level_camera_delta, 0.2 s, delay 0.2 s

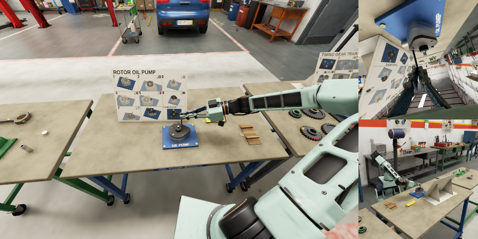R 25 462 442, -93 35 9, -10 0 -100, 5. Base. Head 12 48. Camera 600, 0 74 67, 100 0 0

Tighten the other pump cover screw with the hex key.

R495464492501471501495 B500500500 E499500
